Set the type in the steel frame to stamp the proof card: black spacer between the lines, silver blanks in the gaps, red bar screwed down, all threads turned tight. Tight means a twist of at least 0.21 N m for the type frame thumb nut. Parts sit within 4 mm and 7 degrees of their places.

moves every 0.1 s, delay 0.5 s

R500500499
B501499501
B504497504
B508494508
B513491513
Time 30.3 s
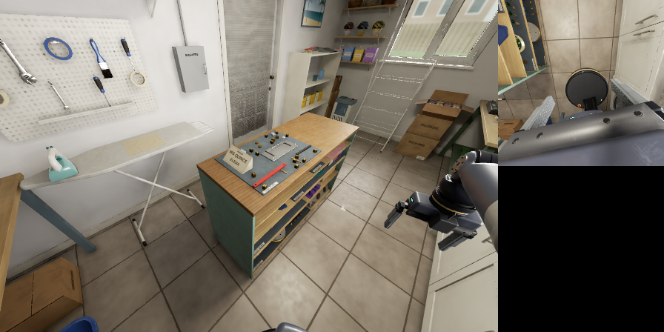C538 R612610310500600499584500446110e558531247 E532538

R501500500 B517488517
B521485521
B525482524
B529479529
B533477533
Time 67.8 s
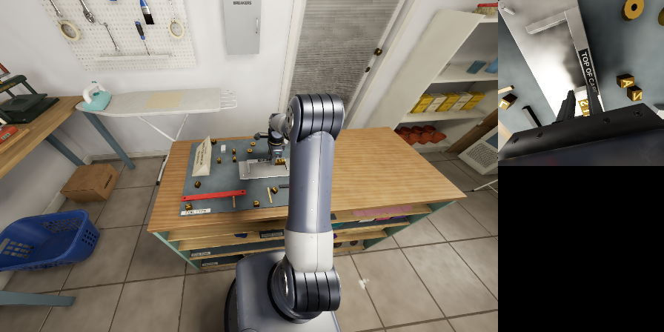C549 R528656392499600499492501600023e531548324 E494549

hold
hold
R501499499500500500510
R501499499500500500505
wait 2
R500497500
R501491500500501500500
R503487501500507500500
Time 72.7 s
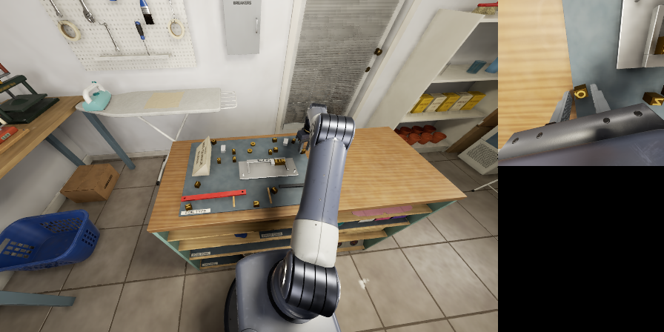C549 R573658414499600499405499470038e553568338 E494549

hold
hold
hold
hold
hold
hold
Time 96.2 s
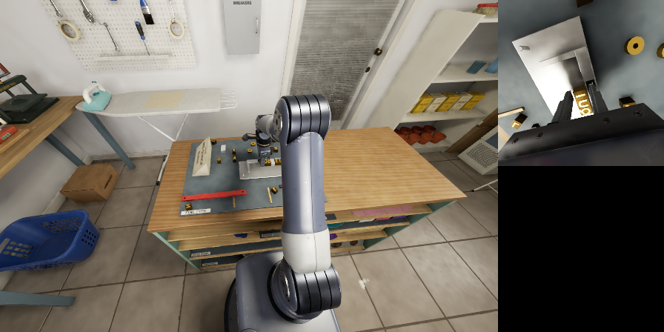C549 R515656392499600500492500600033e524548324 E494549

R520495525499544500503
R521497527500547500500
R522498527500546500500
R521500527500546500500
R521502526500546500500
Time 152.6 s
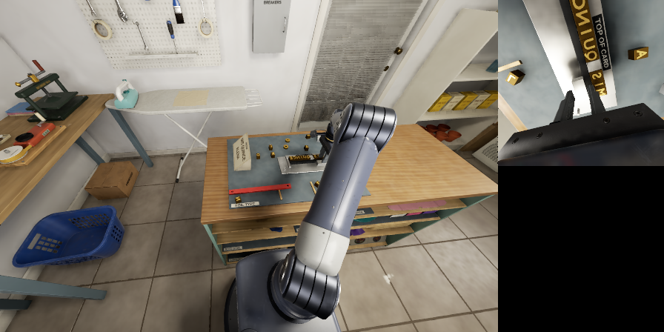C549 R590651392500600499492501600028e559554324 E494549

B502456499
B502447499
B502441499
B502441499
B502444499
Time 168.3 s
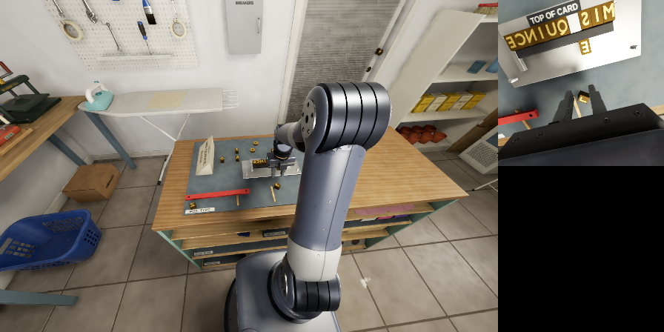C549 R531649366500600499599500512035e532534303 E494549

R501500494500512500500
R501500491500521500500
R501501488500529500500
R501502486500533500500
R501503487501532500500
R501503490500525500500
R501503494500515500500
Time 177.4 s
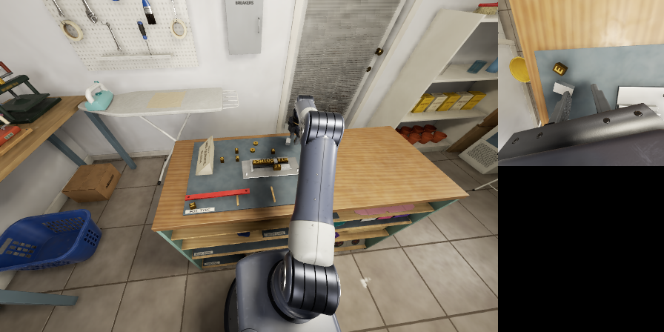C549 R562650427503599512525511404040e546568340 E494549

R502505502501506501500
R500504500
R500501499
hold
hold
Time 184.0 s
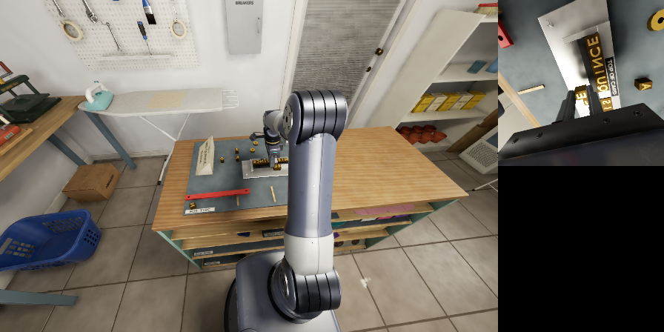C549 R526649383506599491492510599023e528543318 E494549

R501506502
R501503502
R501502500
hold
hold
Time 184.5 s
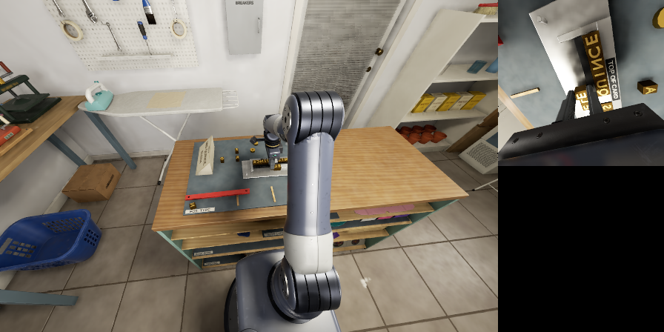C549 R526654384506599492492509599023e528545320 E494549

hold
R501499500500500500510
R501499500500500500505
hold
hold
R500496500
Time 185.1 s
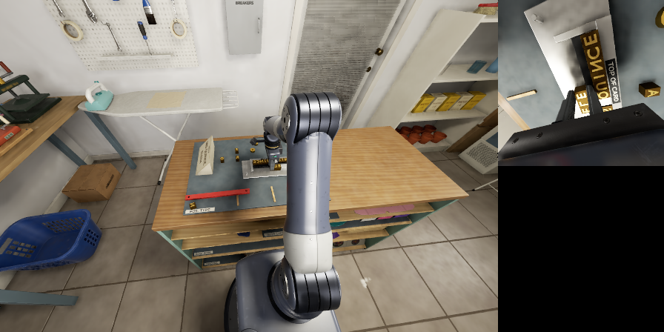C549 R526656384506599492492509599023e528546322 E494549

R500489500
R494484496501503500500
R483482489501507500500
R471485482501512499500
R461492476502516499500
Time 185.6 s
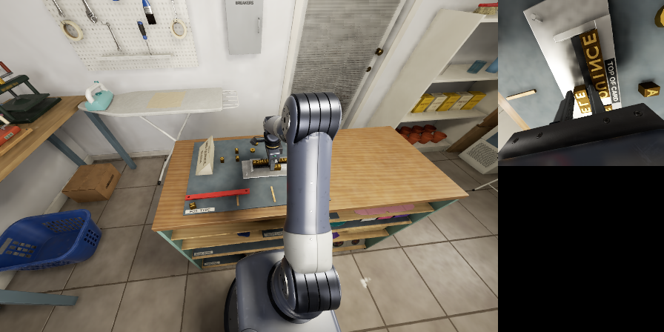C549 R527656384506599491492509599028e528546322 E494549

R456497473502519500510
R455498472502520500500
R455498473502519500500
R454498472502520501500
R455498472502520501500
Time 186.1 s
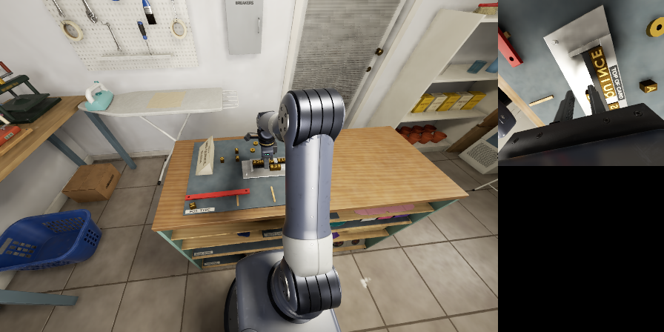C549 R517648379506600492506507600028e525542316 E494549

R456499473502519501500
R455500473501520501500
R456501473501520501500
R455501473501520501500
R456501473501519501500
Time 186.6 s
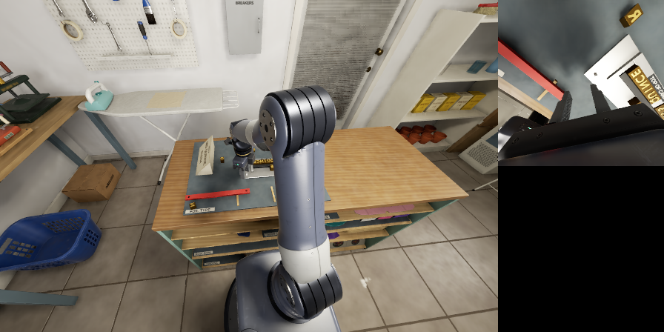C549 R492647365504600495541503591038e516537306 E494549

R456502473501519501500
R456503473502520501500
R458504474501519501500
R461504476501517501500
R470503482501514501500
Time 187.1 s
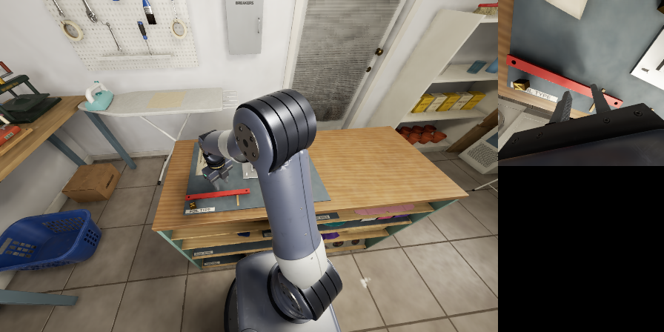C549 R467648351502600497572500570038e507536300 E494549

R480503487500509501500
R489504493500505501500
R496505497
R500504499
R502502500
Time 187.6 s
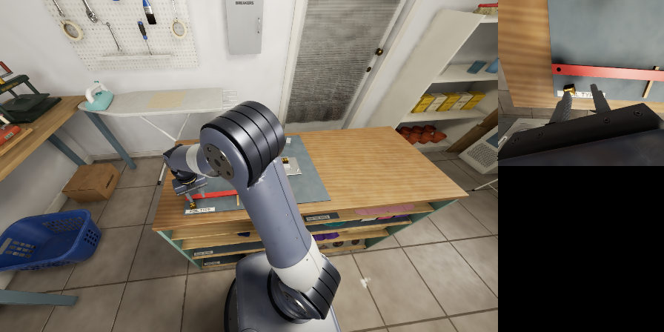C549 R444650337502600500591499542038e496539295 E494549

hold
hold
hold
R501505500
R501510500500501501500
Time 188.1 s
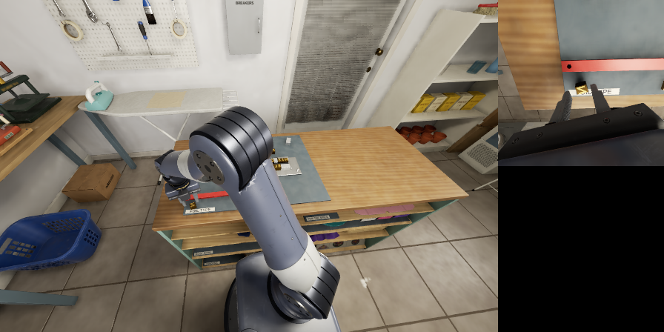C549 R440652335501600500593499536038e492541295 E494549

R501513500
R502511499
R501507499
R501502500
hold
R501499500500500500473
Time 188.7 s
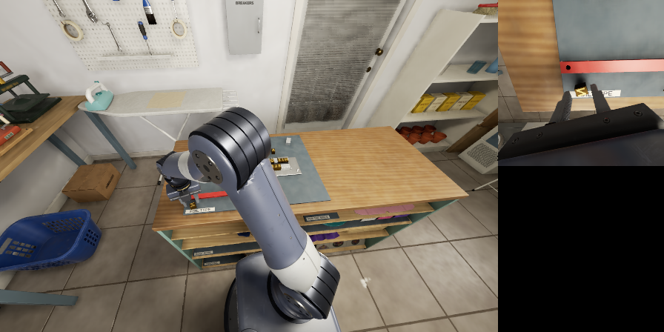C549 R440655335500600500594500535038e491541296 E494549

hold
hold
hold
hold
hold
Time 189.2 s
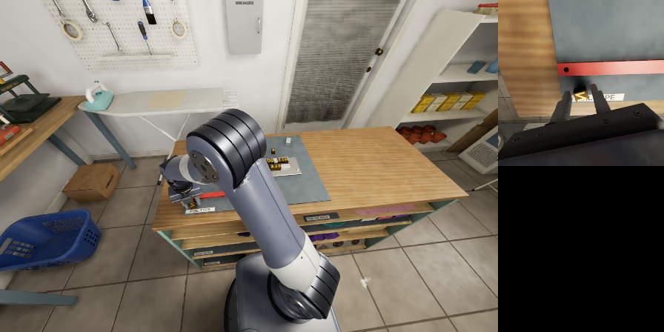C549 R440658335500600500594500535038e490543297 E494549

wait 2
R502492501500499500500
R506486503500497500500
R519485510500492500500
R532487518500486500500
R542488524500482500500
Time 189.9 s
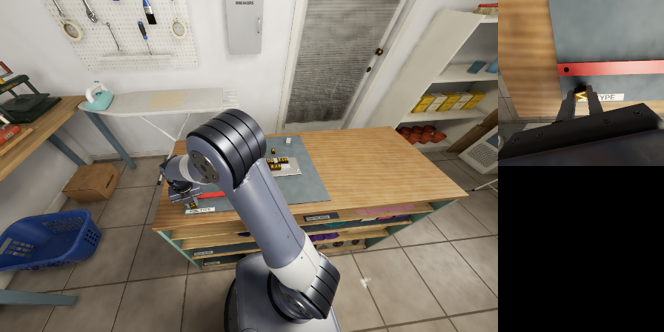C549 R440658335500600500594500535023e490543297 E494549

R546489527500480500500
R548491528500479500500
R547492527501479499500
R547493527501478499500
R548493528500478500500
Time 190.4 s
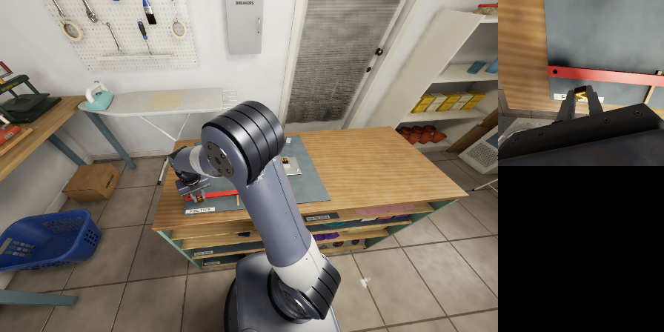C549 R449652340500600499587500549023e496539296 E494549

R547495528500479500500
R548495528501478499500
R547497527501478499500
R548498528500478500500
R547499528500479500500
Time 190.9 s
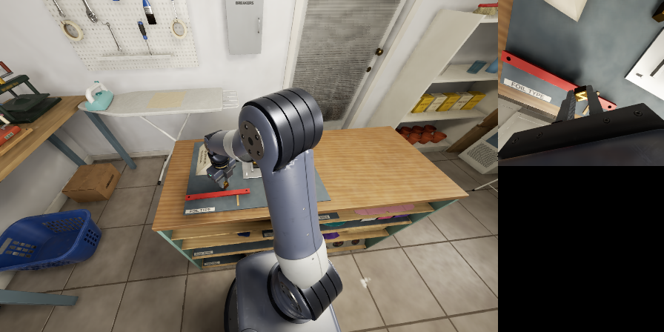C549 R475648355500600499561501579023e509536300 E494549

R547500527500479499500
R543500525501480499500
R538501522501482500500
R529501516500487500500
R517502509500492500500
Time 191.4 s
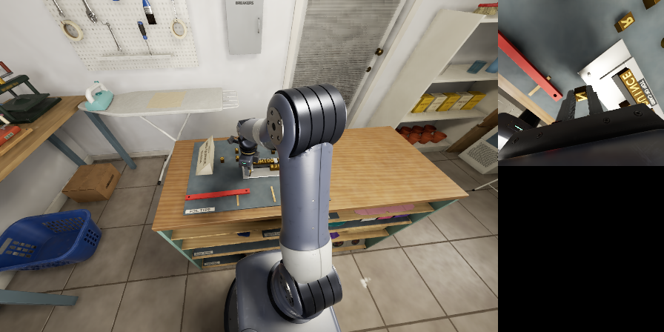C549 R500646371499600499525501597023e519536305 E494549

R508504504
R502505501
hold
R500500499
hold
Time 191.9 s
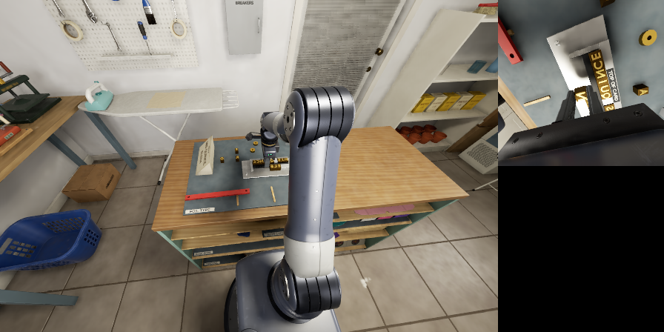C549 R520647382500600499494501600023e527540313 E494549

hold
R500505499500499499500
R500510499
R500512500
R501512501501500500500
R502510502
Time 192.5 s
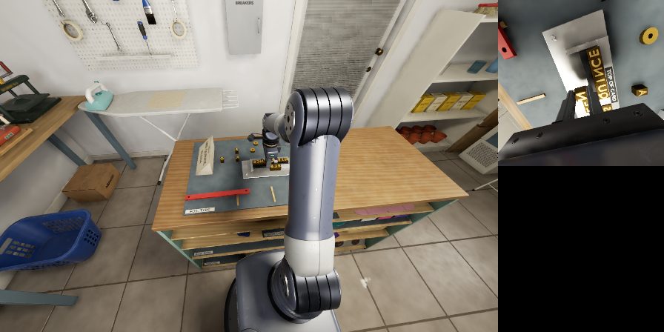C549 R521649383500600499492501600023e528541315 E494549

R502507502
R501503502
hold
hold
R500500500500500500510
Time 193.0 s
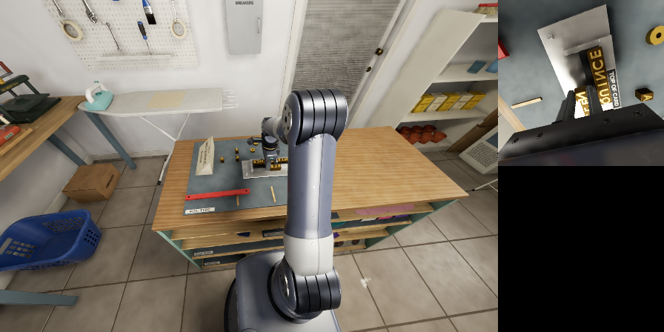C549 R521654383501600499491501600023e527543317 E494549

R500500500500500500505
hold
hold
R501499499
R501492499
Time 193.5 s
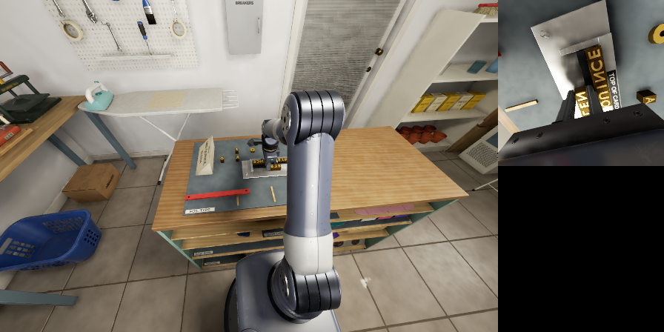C549 R521656384501600500491501600023e527544319 E494549

R502486501
R505484514500501501500
R510485529500502501510
R514491542500502500500
R515497547500503500500
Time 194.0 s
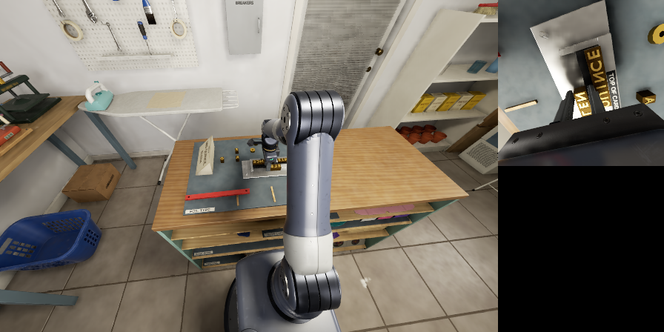C549 R521656384501600499491501600028e527544319 E494549

R516501547500503500500
R515503542500502500500
R510504530
R506504518501501500500
R503504508
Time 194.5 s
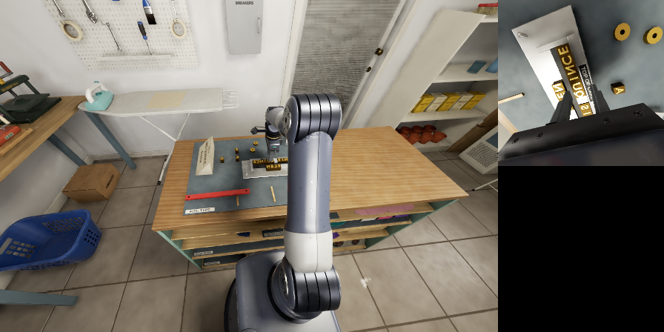C549 R526650398500600499494501600038e529547323 E494549

R501505502
hold
R500501499
hold
hold
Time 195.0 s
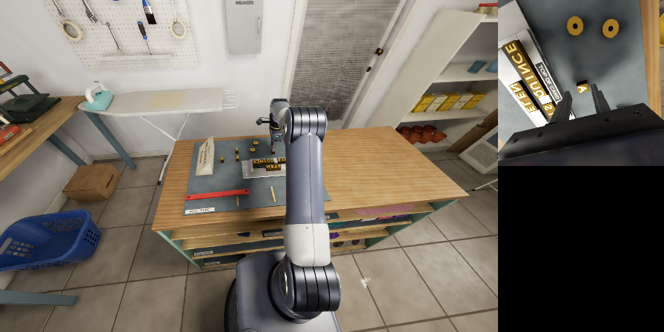C549 R532652415500600499497501600038e532561336 E494549

hold
R500504499
R499509499
R499511499
R500509499
R501505499
hold
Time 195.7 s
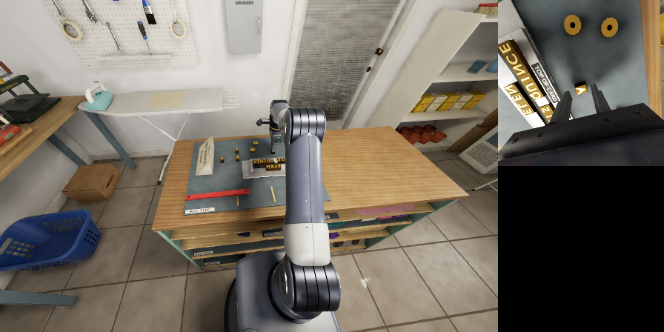C549 R532653416500600499497501600038e532562337 E494549

R500500499
R500500499500501500473
hold
R500499499500500500500
hold
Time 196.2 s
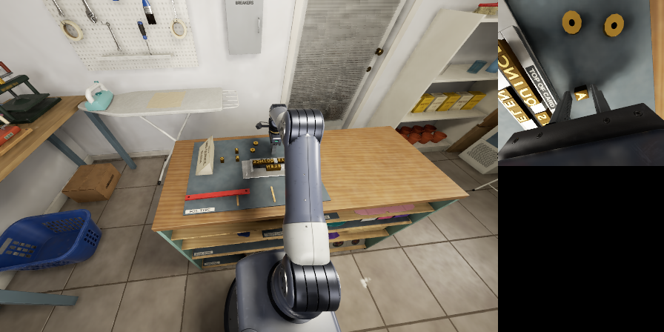C549 R531658415500600499497501600038e532564338 E494549

hold
hold
hold
hold
R500494499
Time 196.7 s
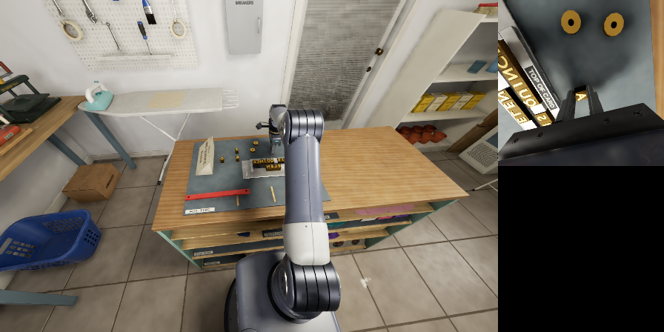C549 R531658415500600499498501600024e532564339 E494549

R499488496
R496483487500499500500
R491481477
R487482468500498500500
R484485461500498500500
R482489457500498500500
R482492458500498500500
R484496462499498500500
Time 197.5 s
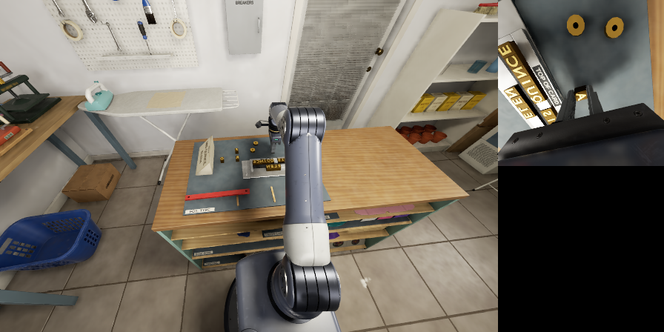C549 R530654413500600499497501600023e531561336 E494549

R487498467
R491499476500499501500
R495500485500499501500
R497503493
R499505498
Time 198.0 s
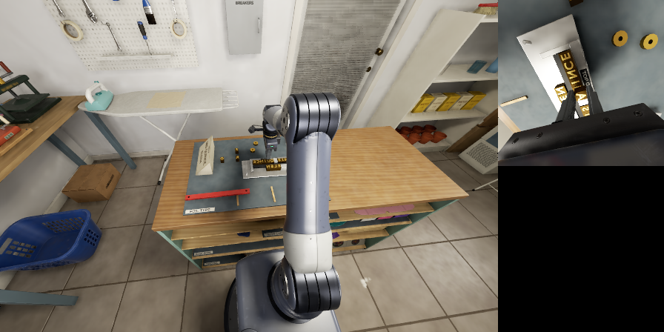C549 R521647393500600500493500600023e527545321 E494549

R501504499
R501501499
hold
hold
R501504500
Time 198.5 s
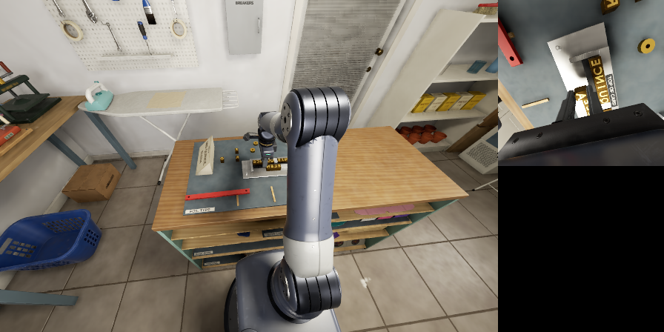C549 R517648382500600499492501600023e526540314 E494549

R501510500
R501513500
R502512501
R502509502
R501507502
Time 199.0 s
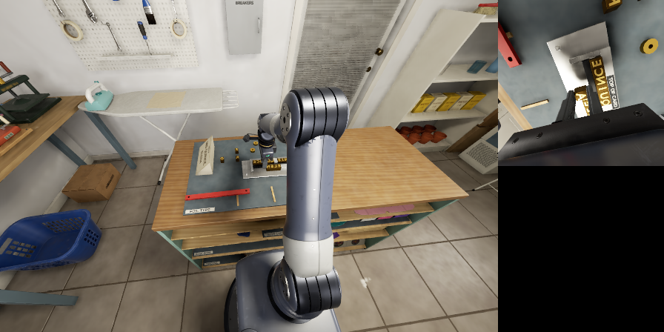C549 R517649382500600499492501600023e526541314 E494549

R501503502
R501501501
hold
R501501500501500499500
hold
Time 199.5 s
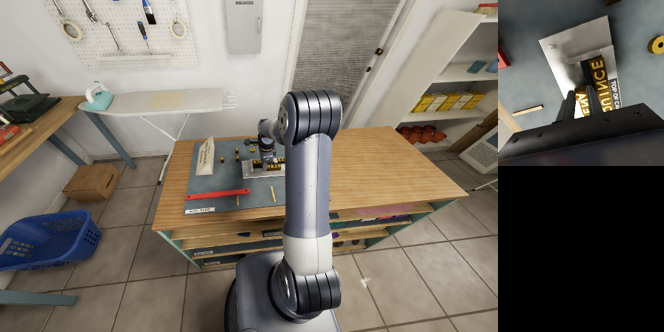C549 R517656383500600499492501600023e526543318 E494549

hold
R501499500
hold
hold
hold
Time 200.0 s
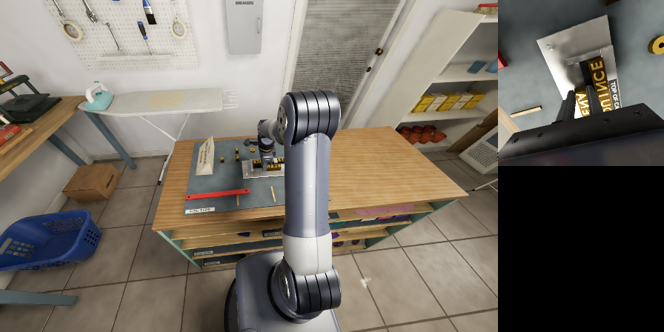C549 R517656384500600499492501600023e525544319 E494549

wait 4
R501499499500500500510
R501499499500500500505
hold
R500496500
R500490500
R505485506501496500500
R512482515501490500500
R521484526501483500500
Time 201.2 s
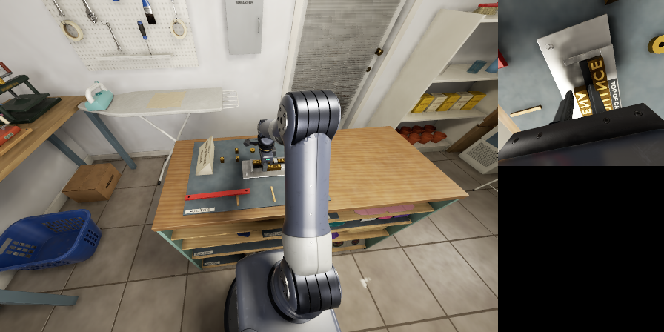C549 R517656383501600499492501600028e525544319 E494549

R528492535501478500510
R532497541502475499500
R533499543502473499500
R532499542502473499500
R532500542503474499500
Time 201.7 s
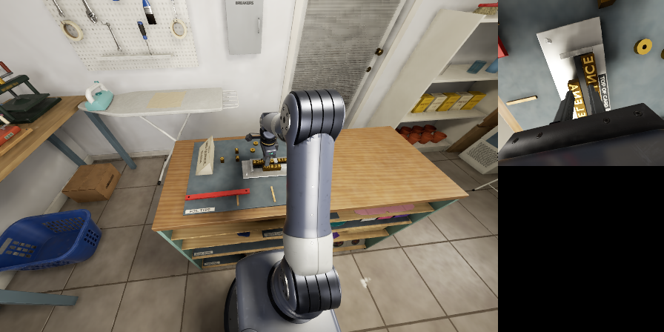C549 R521649388501600500481500598028e527543318 E494549

R532501542503474498500
R532503541502474498500
R530504539502475498500
R528504536503477498500
R521504527502482498500
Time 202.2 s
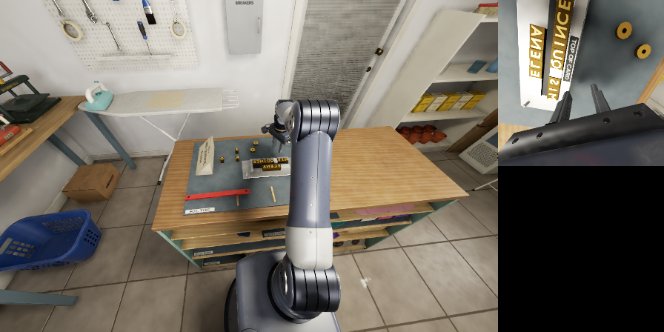C549 R538648411501600503438498578038e534554330 E494549

R514504517501489499500
R507504510501494499500
R503505504
R500504500
R500501499501500500500
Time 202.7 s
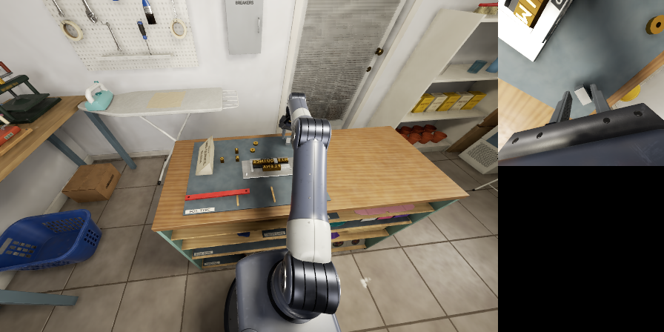C549 R554651432501600507410498543038e542574344 E494549

hold
hold
hold
R500504499
R499509500500500501500
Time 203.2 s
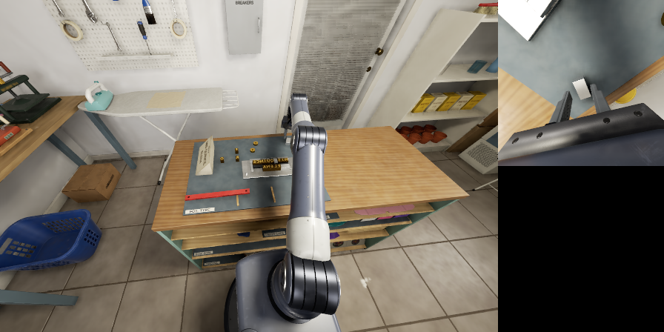C549 R557653436502600508406499535038e544584348 E494549

R499511500
R500510500
hold
hold
R500499499
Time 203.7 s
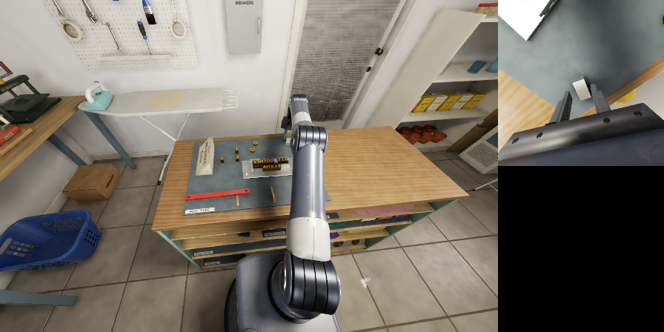C549 R557655436501600508406498535038e544583348 E494549

R500500499500500500473
hold
hold
hold
hold
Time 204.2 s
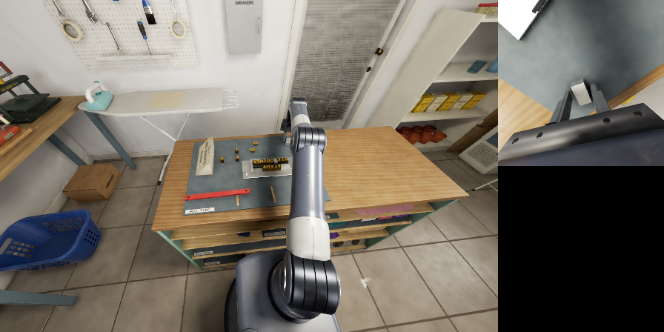C549 R556658436501600508406498535038e544585348 E494549

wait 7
R498492497500501500500
R495485494500503500500
R486482483500509500500
R476484471499516500500
R468485462499521500500
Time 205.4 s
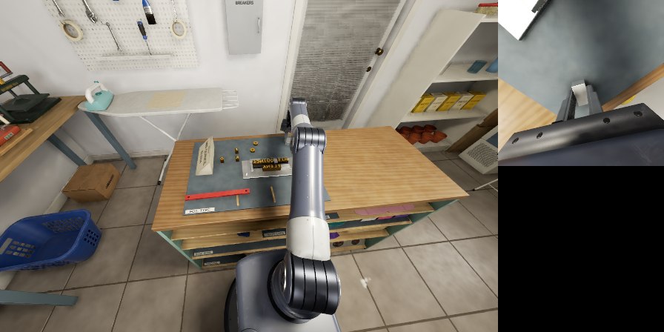C549 R556658436501600508406498535023e544585348 E494549

R466488459499524500500
R465490458499524500500
R464491457499525500500
R464493457499525500500
R463494456499525500500
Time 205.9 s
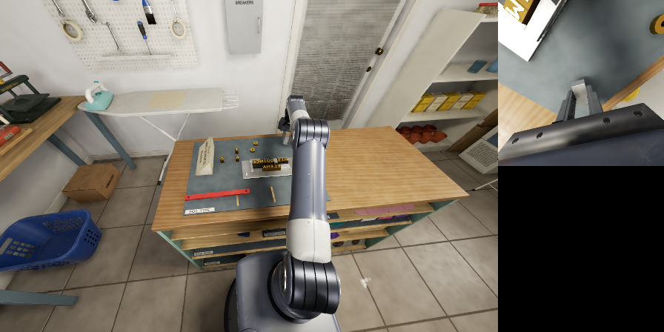C549 R550652429502600508412498547023e541573343 E494549

R463496456499525500500
R465498458500525500500
R467500460500524499500
R471500465500520499500
R478501474499515500500
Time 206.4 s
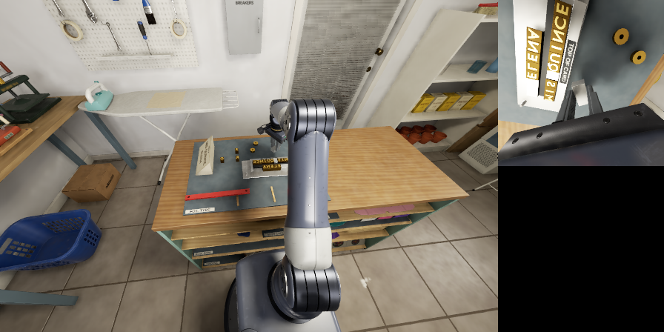C549 R531647407505600505442499581023e530552328 E494549

R487502484500510500500
R494504492500505500500
R499505497
R501504499
hold
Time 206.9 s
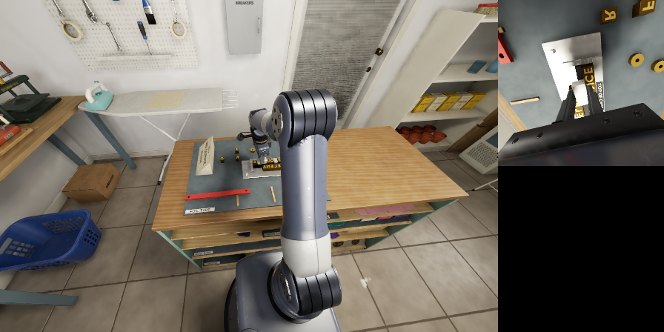C549 R512647386509600502482499598023e522542315 E494549

hold
hold
hold
R501499500
hold
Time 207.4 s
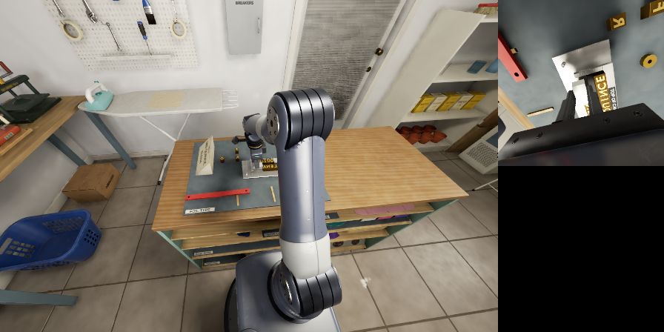C549 R508649381509600501492500600023e520541314 E494549

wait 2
R502503500
R503507500500500501500
R503509500
R503508500
R502507500
R501507501
R501506502
R500505502
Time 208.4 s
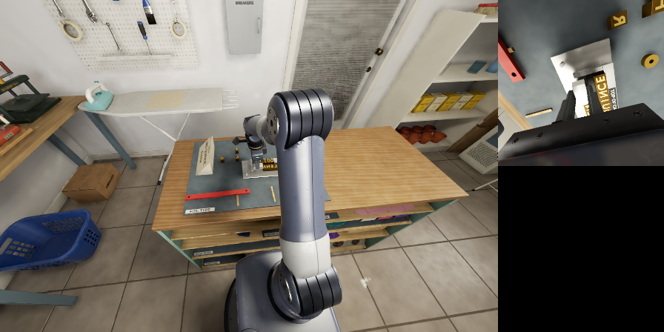C549 R509651382509600501491500600023e520542315 E494549

R500503501
hold
hold
R501500500501500500510
R501500500501500500505
